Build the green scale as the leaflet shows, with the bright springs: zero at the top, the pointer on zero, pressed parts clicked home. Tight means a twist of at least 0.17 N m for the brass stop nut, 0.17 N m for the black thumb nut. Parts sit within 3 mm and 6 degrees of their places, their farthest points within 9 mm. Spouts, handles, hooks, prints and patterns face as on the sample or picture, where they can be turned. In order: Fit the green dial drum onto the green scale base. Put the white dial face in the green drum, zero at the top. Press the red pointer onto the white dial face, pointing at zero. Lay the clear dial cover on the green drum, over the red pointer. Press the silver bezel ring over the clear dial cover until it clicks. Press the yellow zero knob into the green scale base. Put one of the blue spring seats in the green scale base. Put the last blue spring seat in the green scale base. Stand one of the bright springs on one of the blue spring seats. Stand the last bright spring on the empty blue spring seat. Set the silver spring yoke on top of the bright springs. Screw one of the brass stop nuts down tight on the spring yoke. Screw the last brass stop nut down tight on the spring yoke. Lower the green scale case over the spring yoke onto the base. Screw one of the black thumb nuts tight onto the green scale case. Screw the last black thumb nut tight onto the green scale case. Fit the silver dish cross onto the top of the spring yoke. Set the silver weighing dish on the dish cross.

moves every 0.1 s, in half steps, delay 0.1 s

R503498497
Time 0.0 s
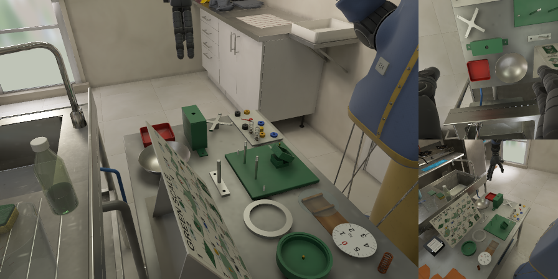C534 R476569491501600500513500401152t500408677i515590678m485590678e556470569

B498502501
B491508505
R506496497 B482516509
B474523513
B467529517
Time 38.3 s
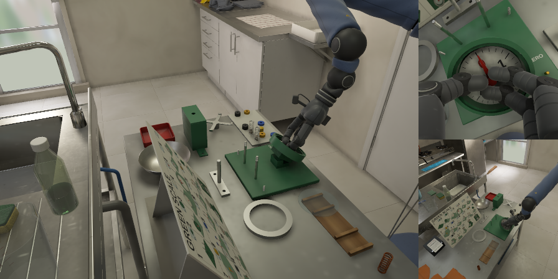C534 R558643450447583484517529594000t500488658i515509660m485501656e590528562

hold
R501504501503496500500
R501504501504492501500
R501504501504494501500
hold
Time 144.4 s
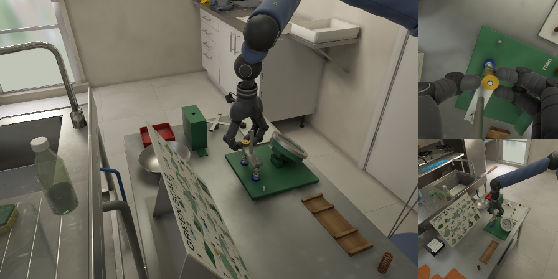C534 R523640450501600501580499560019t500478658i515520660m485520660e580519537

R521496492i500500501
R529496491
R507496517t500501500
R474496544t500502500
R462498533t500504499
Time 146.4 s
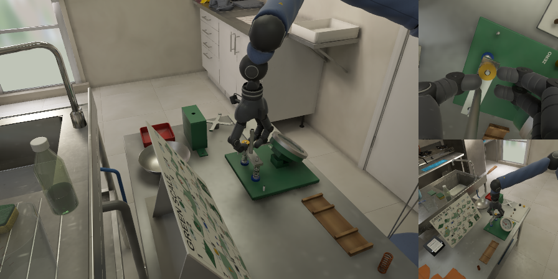C534 R527640448500600501580499560019t500478659i515520660m485520660e581520538

R462498533m500501500
R470500497t500505498
R504496460
R534496447t500500499m500496499e492496476
R542498468t500499500m500494499e500496494
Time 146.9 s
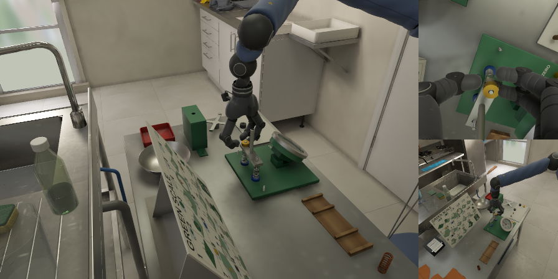C534 R522640449501600501580499560020t500479659i515520660m485524661e580520536

R533498500
R500498535m500499500
R470496551
R461500532t500504499
R471500496t500505498
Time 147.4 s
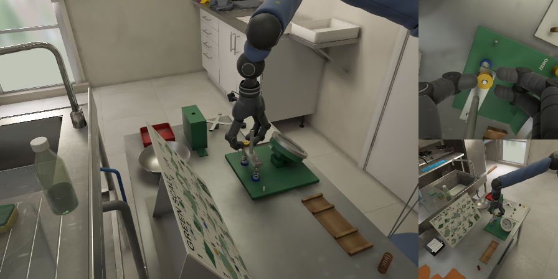C534 R522640454501600501580499560022t500476660i515520660m485520660e581521539

R502496462
R534496447e492496476
R544498467t500499500m500494498e500494494
R533496500
R502498534m500499500
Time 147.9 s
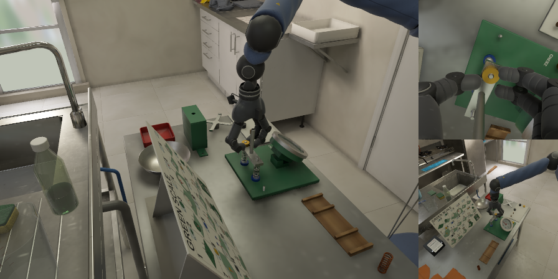C534 R526640447500600501580499560019t500479658i515521660m485520660e580519537

R470498551
R461500532t500504499
R471498496t500506498
R505496461t500502499
R534496447
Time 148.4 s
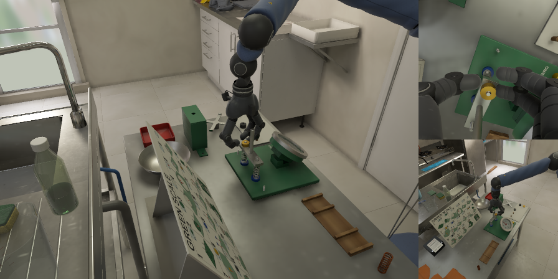C534 R520640453501600501580499560021t500479658i515520660m485525661e580521537

R542498465t500499500m500494498e498498493
R533498500m500498499e507498517
R502496534e509506529
R470496551e507510528
R459500533t500504499e499510504
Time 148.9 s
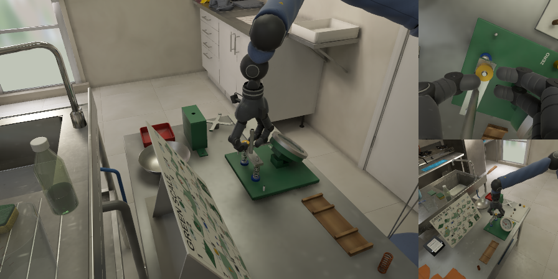C534 R525639451500600501580500560023t500474660i515520660m485520660e581520539

R471500496e490506481
R504496460e487502470
R534496447e490500475
R542498468m500494499
R533496500
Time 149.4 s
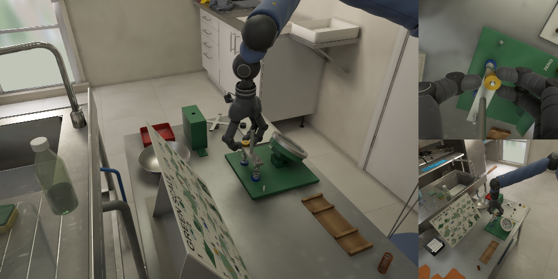C534 R523640448501600501580499560021t500479659i515522661m485522660e580520536

R502498534t500499500m500499500
R470498551
R461500535t500503499m500501500
R470498497t500505498
R504496460e489498471
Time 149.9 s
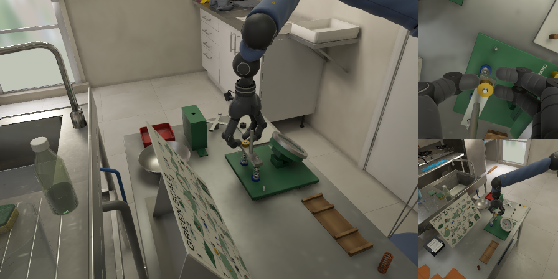C534 R521640454501600501580499560020t500477659i515520660m485520660e581521540

R531496447t500501500m500496499e492496474
R526498475m500494499e497502494
R506498508t500499500e502506513
R497498516m500499500e502506513
Re500506506
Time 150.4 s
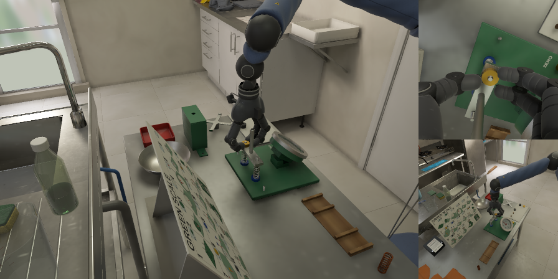C534 R524640449500600501580499560019t500479659i515521660m485520660e580520537

hold
hold
R521496492
R532496491
R505496518t500501500
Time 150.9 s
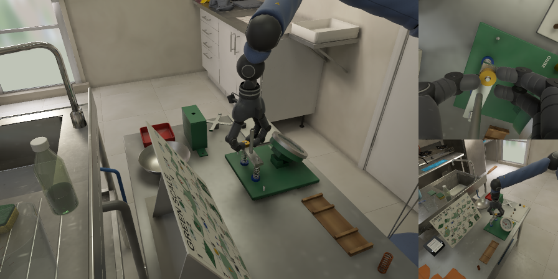C534 R526640449500600501580499560020t500477659i515520660m485520660e580520537

R474496544
R462498530t500505499
R470500497t500506498e490504481
R502496462e488498468
R533496446t500500499e492498476
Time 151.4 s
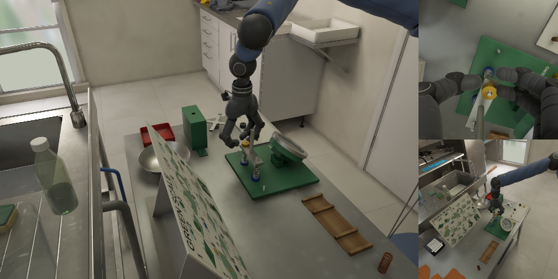C534 R521640451501600501580499560020t500479658i515520660m485525661e580520537

R542498465t500499500m500494498e498502496
R534498498m500497499e505504518
R502498534m500499500e509508529
R472498552e507508528
R462500533t500504499e497512506
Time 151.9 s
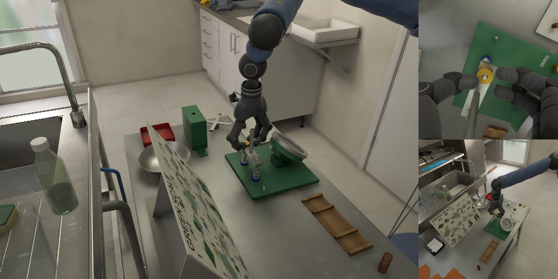C534 R523640453500600501580499560023t500475660i515520660m485520660e581520540

R471498496e489510482
R504496460e489502471
R534496447e490498472
R542498468m500494498e498500496
R533498500e505504518
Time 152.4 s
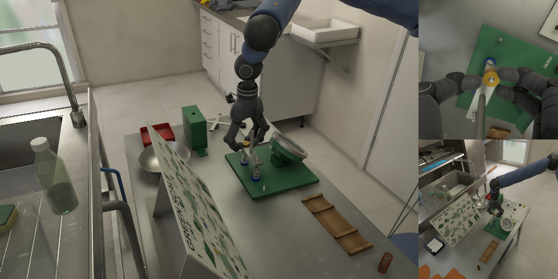C534 R525640448501600501580499560020t500479659i515523661m485521661e580520536

R500498535m500500499e509508529
R472498552t500501499e507508528
R462500533m500501500e497510506
R471500496t500505498e489510482
R504496460t500502499e489502471
